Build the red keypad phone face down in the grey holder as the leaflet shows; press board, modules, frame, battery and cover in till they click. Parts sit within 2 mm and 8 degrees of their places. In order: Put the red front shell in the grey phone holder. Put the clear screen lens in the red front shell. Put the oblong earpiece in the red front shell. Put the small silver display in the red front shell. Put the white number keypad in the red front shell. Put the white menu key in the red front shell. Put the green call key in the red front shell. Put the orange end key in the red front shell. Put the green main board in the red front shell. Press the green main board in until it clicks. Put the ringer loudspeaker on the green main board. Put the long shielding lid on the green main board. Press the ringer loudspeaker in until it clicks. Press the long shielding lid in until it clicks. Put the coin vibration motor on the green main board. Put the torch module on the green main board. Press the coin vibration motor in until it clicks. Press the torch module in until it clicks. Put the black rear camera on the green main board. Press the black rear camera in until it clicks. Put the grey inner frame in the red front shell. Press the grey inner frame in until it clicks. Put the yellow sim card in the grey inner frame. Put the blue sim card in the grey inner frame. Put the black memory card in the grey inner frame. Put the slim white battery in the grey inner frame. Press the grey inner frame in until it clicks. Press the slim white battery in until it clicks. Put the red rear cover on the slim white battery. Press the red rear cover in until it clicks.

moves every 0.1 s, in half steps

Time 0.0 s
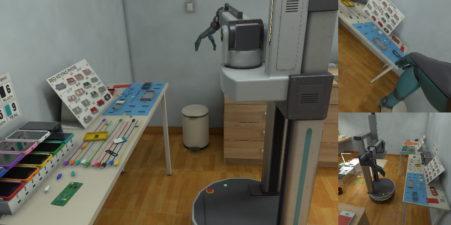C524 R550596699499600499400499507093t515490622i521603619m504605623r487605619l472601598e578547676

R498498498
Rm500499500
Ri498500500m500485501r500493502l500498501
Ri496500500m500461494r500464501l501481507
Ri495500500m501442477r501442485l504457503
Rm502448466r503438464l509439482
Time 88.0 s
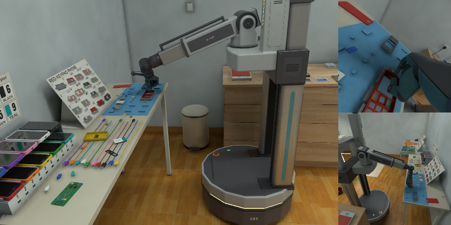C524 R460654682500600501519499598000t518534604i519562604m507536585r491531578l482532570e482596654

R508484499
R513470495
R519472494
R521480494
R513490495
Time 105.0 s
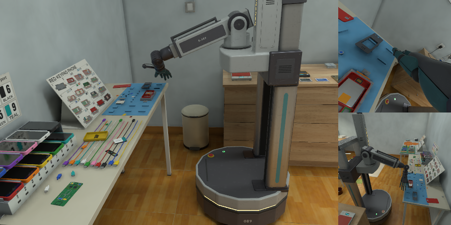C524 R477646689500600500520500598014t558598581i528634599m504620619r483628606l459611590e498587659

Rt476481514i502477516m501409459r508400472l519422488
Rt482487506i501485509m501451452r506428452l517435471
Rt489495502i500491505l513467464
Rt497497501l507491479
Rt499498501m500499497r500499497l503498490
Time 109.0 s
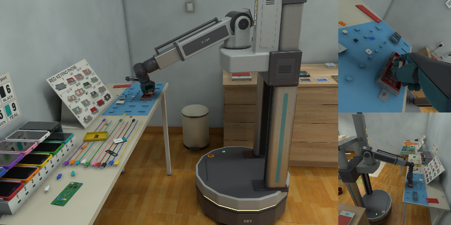C524 R455654659501600503520497598000t532578595i529609616m506529574r492526569l481529564e476596634

R526476499i500501500
R538472497
R542484498
R532494498i500500499
R514498499
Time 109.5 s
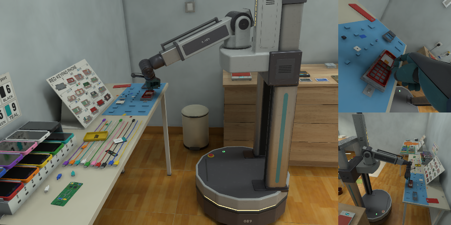C524 R464650658500600503520497598000t532578595i529610616m506529574r492526569l481529564e485592633

R502500502
hold
hold
Rt500498502i499500501
Rt499483515i495498502m500501502r500501500
Rt494458526i491496502m500503506r500501502l501501502
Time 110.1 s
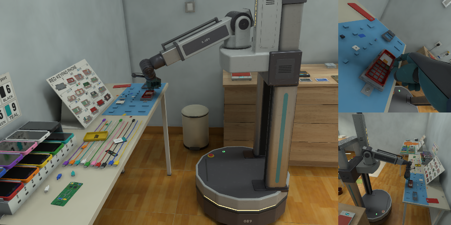C524 R465650658501600503520497598000t532575598i528610616m506529574r492526569l481529564e486592633

Rt489436527i489494503m501505509r500502504l501502504
Rt488437516i492495502m501503507r499504507l501502504
Rt487447503i495497501m500505508
Rt491460497l501501502
Rt494480496m500503503r500501502l501501502
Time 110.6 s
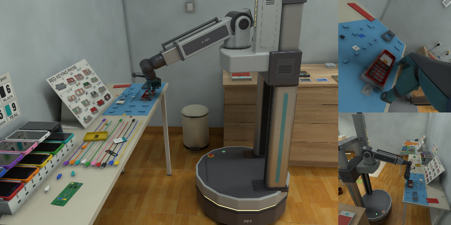C524 R465650658501600503520497598060t517495623i516604618m506535586r491530576l481531568e486592633

Rt498494498m500501501r500501502
R490494500t499504500i499497501l501502502
R473482495500498500500t500509501i499493502
R449482489t500511501i499491503l500501501
R426492484498498500500t500511500i500490503
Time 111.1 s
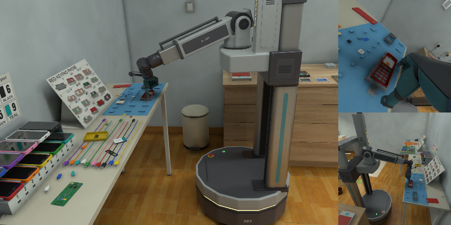C524 R459647657501600503519497598056t515496622i515598620m506536587r491531579l482532570e480590632

R411500480498498500500t500510497i500491499
R408502479498496500500t500510491i500490493
R408500479498496500500t500510487i500490487
R408500479498496500500t500509488i501490485
R408500479t501506493i501497493
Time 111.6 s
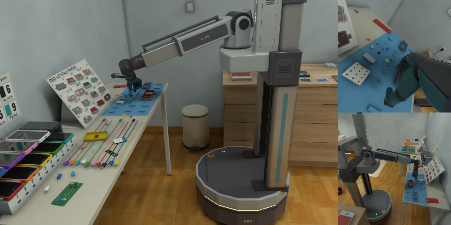C524 R434647651501600502516498599032t515512610i515581610m506536587r491531579l482532570e456591627

R413500480496498503500t500502498i500499498
R432506484496498503500t500504498i500498500m500499498r500499498l501500499
R460518491t500502499i500499498m500501500r500500499l501500500
R481518497i500498500m500500499
R494508501t501504499i501496499m500499497r500499497l501500498
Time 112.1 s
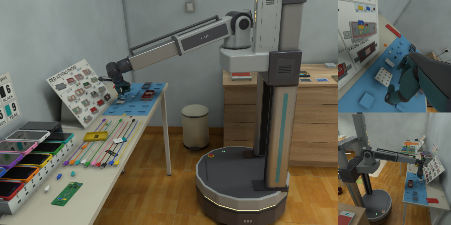C524 R419649647501600500515500599026t516517607i516579607m506536586r491531578l482532570e442593623

Rt501500500i500500499m500500501r500500499l500500501
Rt500503500i500498499m500500499r500500498l501500500
Rt500498500i500502499m500501502r500500501l500500502
R496508503t500499500i500501499r500500501
R489524504
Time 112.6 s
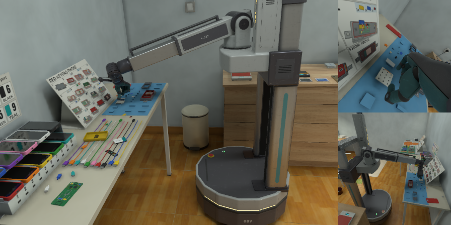C524 R419650647500600500515500599024t516518607i516578606m506536586r491531578l482532570e441594624

R485532507m500500501
R487530507
R493526505
R496520503
R498512502
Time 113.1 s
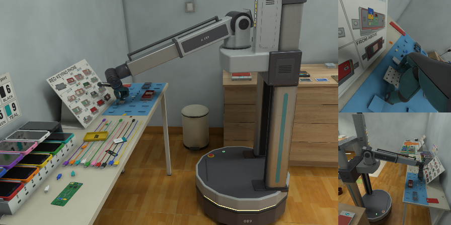C524 R416658648500600500515500599025t516518607i516579605m506536587r491531578l482532570e439600624

R500506500
hold
R500500502
Rt500502499i500498500
Rt501504498i501495500
Rt501504498
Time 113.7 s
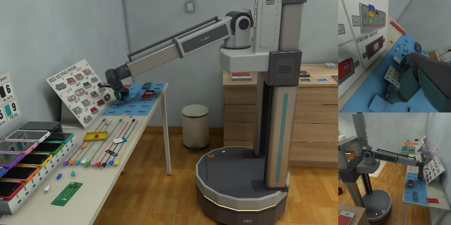C524 R416659648500600500515500599022t516519606i516577605m506536587r491531578l482532570e439601624

Rt501504498i501495500
Rt500501500i500499500r500500499
Rt499503500i500496499m500499497r500499497l501500498
Ri500495498m500498496r500499496l502499496
Rt500505499m500498496r500499496
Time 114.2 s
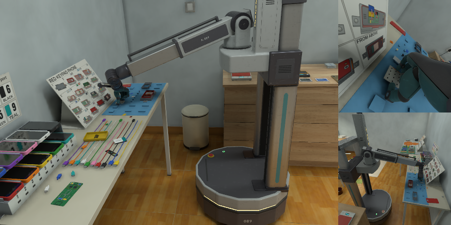C524 R416658648500600500515500599018t516522605i517574605m506535585r491531577l482532568e439601624

Ri501496499m500498496r500499496l502499496
Rm500498496r500499496l501499496
Rm500499496r500499496
Ri500496499m501499496r500499496l501500497
Rm501499496r500499496
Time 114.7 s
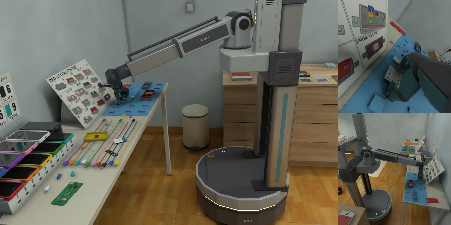C524 R416658648500600500515500599016t517522605i517573605m507533578r492529571l484530562e439601624

hold
Rm500500497r500499496l500501498
R498500502
hold
Rm500500498r500501498
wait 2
R500498500r500500497
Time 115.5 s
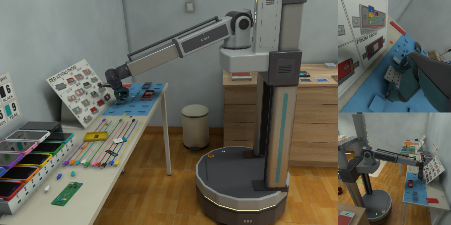C524 R416658648500600500515500599015t517523605i517573605m507532573r492529567l483531559e439601624

hold
hold
R498500502
R498498502
hold
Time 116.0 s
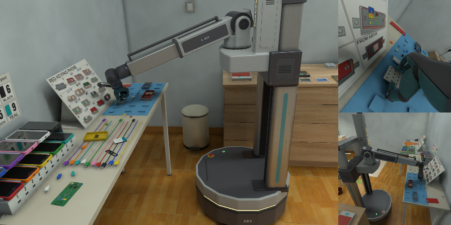C524 R416658648500600500515500599015t517522605i517573605m507532573r492529566l483531559e439601624

hold
R500498502
R500494502
R498490502
R498488502
